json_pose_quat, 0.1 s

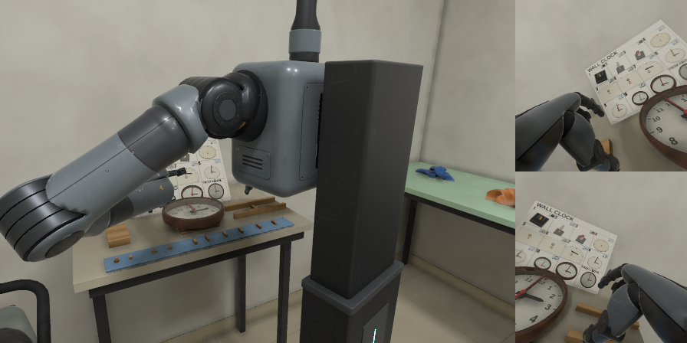R 419 -157 138, 38 15 -91, 87 -40 29, 49, tips 17 2 124, 28 90 125, 6 44 75, -13 41 66. L 496 175 139, 37 -14 -92, -92 5 -38, 49, tips 17 -2 123, 28 -90 125, 6 -43 74, -13 -40 67. Base. Camera -386 535 483, 70 -66 -27, -68 -73 1
{"right": {"position": [0.419, -0.157, 0.138], "rotation": [0.045, 0.811, 0.547, 0.202], "gripper": 0.049, "thumb": [0.017, 0.002, 0.124], "index": [0.028, 0.090, 0.125], "middle": [0.006, 0.044, 0.075], "ring": [-0.013, 0.041, 0.066]}, "left": {"position": [0.496, 0.175, 0.139], "rotation": [0.089, -0.665, 0.719, -0.180], "gripper": 0.049, "thumb": [0.017, -0.002, 0.123], "index": [0.028, -0.090, 0.125], "middle": [0.006, -0.043, 0.074], "ring": [-0.013, -0.040, 0.067]}, "base": [0.000, 0.000, 0.000]}

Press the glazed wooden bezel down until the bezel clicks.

{"right": {"position": [0.418, -0.159, 0.140], "rotation": [0.050, 0.809, 0.548, 0.205], "middle": [0.006, 0.044, 0.074], "ring": [-0.013, 0.040, 0.066]}, "left": {"position": [0.496, 0.178, 0.141], "rotation": [0.099, -0.661, 0.721, -0.183], "thumb": [0.017, -0.001, 0.124], "ring": [-0.013, -0.041, 0.066]}}
